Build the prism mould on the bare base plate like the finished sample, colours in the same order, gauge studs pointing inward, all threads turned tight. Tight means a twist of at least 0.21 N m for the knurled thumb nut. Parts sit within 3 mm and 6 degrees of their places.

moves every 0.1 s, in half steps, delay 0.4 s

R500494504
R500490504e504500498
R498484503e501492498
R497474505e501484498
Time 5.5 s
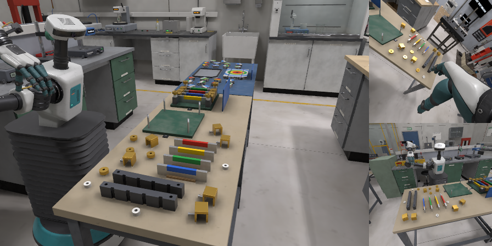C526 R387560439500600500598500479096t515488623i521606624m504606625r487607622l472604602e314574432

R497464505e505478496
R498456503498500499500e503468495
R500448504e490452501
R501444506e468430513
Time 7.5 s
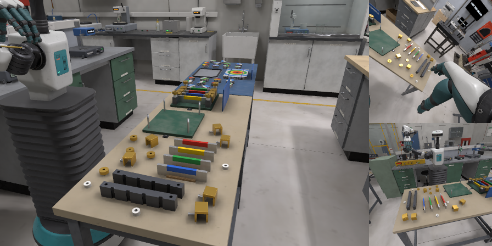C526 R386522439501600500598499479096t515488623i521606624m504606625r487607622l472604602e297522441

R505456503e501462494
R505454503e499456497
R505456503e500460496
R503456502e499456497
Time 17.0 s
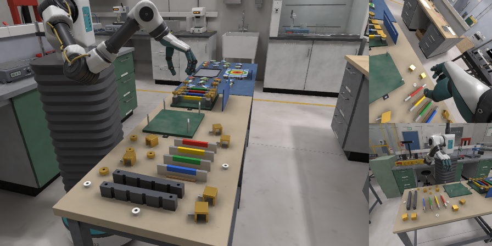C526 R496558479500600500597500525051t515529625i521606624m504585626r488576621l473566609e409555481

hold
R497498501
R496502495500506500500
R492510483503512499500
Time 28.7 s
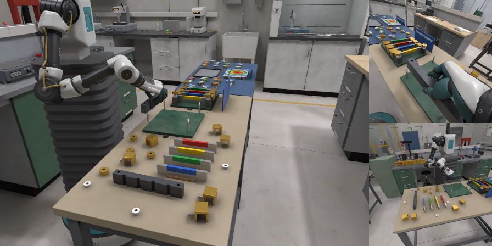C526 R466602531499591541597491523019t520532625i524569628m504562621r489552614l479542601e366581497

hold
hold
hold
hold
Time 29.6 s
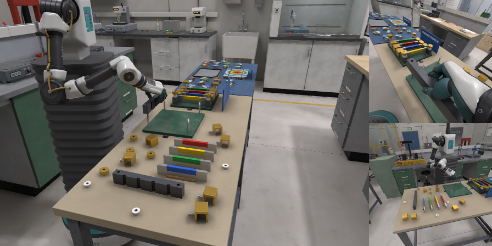C526 R466605535497591541596491527019t520532625i524569628m504562621r489552614l479542601e367584505

R499498502500502500500
R499494502
hold
hold
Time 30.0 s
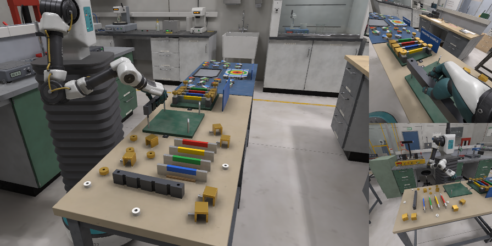C526 R467606535498591542596490527019t520532625i524569628m504562621r489552614l479542601e367584506

hold
R497498501
R497514501
R497532501
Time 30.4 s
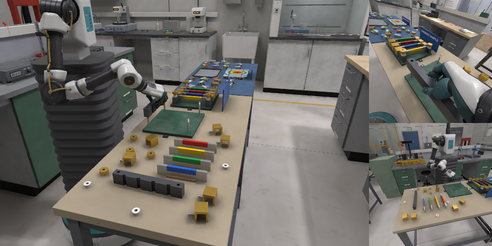C526 R467608535498591542596490526019t520531626i524569628m504562621r489552614l479542601e366585507

R499540502497500501500
R496548502
R496538502
R494524501
R494510501
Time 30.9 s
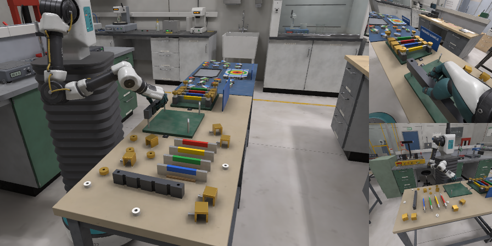C526 R467612535499591542596490526019t520531626i523569628m504561621r489552614l479542601e366585508

hold
hold
hold
Rt494493499i501515500m500508498r501510502l502513505
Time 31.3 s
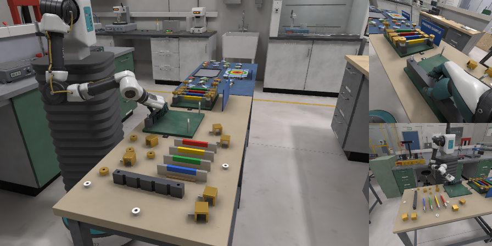C526 R467622535498591541596490526019t520531626i523569628m504561621r489552614l479542601e365587512

Rt490489498i500517500m501508498r502510502
R497490501t487486497i497517500m501509499r502513505l501513505
R497510501t491489497i498517498m501512502r500513504l500513503
Rt502502500i499511498m500515503r498514503l496513503
R499506502500500500500t507509502i500505499m499511504r497510502l495509502
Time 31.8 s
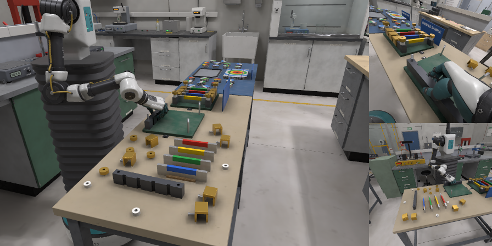C526 R466623535498591541596490526020t519531625i523570628m504563620r490553614l479544602e365587513

Rt507510502i500500499m499505503r498505502
Rm499502503l496500501
Rt502503500r499500501
hold
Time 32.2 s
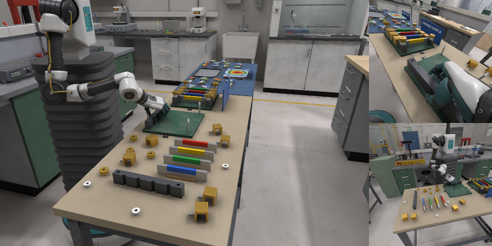C526 R466623535498591541596490526053t508518623i522594626m505578621r490571619l479563608e365587513

R501498503
Rt500501500
hold
hold
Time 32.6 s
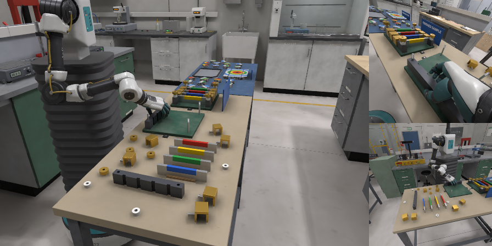C526 R466623535499591541596490526046t515528625i522594625m504584625r488576621l473566610e364587512

hold
R503500502t500501499
Rt500502499
Rt500503499
Rt500506498
Rt500507498
Rt500509497
R502494501t499509497
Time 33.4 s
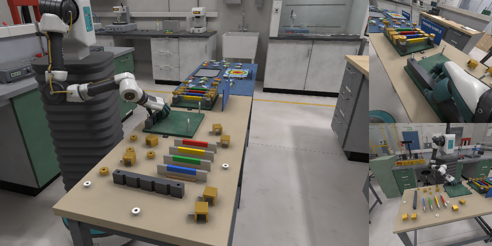C526 R466624535499591541596490526045t516529624i522594625m504585625r488576621l473566610e365587513

R503490502t499510498
R504478500
R506464501
R504446500t498507499
R506430501t498504499
R503426502t497503499
R501434503t500495501i499500500
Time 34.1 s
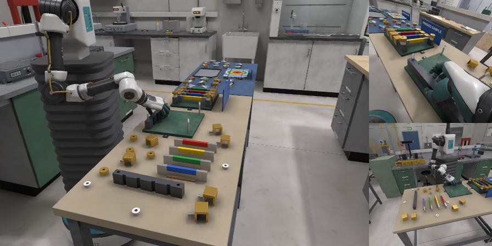C526 R466622535498591541596490526042t516532623i522594625m504585625r488576621l473566610e365587512

R501446503t501493502
R501460503
R501476503
R501490503
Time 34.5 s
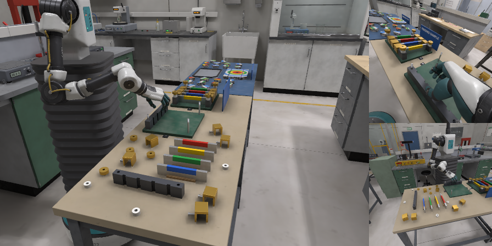C526 R466610535499591541596490526038t514536623i522594625m504585625r488576621l473566610e366585508

hold
hold
hold
B499497502
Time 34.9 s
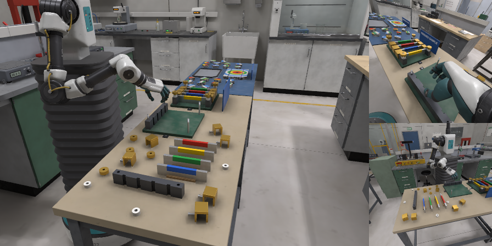C526 R466602535499591541596490526044t515530624i521594625m504585625r488576621l473566610e368584505

B497493505
B495488508
B494485511
B492481513
B491477515
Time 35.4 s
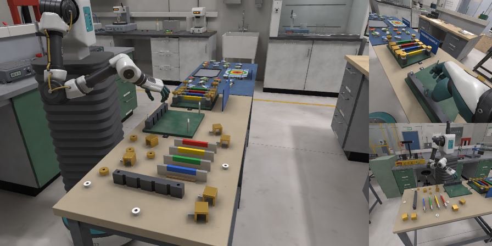C526 R467602535499591541596490526045t515530625i521594625m504585625r488576621l473566610e368584504

B490474517
B489471520
B487468522
B486465524
